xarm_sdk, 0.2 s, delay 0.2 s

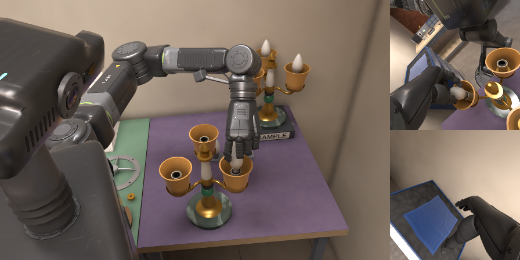R 339 -518 510, 0 0 -100, 100 0 0, 96, tips 15 -12 123, 21 106 124, 4 106 125, -13 107 122, -28 104 102. L 353 204 269, 0 0 -100, 50 87 0, 5, tips -1 -31 125, 30 -59 126, 6 -44 72, -10 -42 64, -22 -40 58. Base. Camera 91 -308 811, 24 74 -62, 93 -37 -8
right.set_servo_cartesian([338.9, -517.8, 510.2, 179.8, -0.1, 90.0])
right.set_gripper_position(850)
right.move_thumb(14.9, -12.0, 123.1)
right.move_index(21.1, 105.6, 124.2)
right.move_middle(3.9, 106.3, 125.3)
right.move_ring(-12.6, 106.7, 121.6)
right.move_little(-28.2, 104.4, 102.2)
left.set_servo_cartesian([352.6, 204.0, 269.2, -180.0, 0.1, 150.2])
left.set_gripper_position(44)
left.move_thumb(-1.2, -31.4, 125.2)
left.move_index(30.2, -58.7, 125.6)
left.move_middle(6.4, -44.1, 72.2)
left.move_ring(-9.9, -41.5, 63.8)
left.move_little(-21.8, -40.2, 58.2)
base.move(0.0, 0.0, 0.0)

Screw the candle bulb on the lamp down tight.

right.set_servo_cartesian([339.2, -518.6, 509.8, 179.8, 0.0, 90.0])
left.set_servo_cartesian([352.7, 203.0, 268.6, -179.9, 0.0, 150.1])
left.set_gripper_position(171)
left.move_thumb(12.1, -21.5, 124.9)
left.move_index(19.2, -70.2, 125.5)
left.move_middle(6.4, -44.1, 72.3)
left.move_little(-21.6, -40.2, 58.4)
base.move(0.1, -0.1, 0.0)
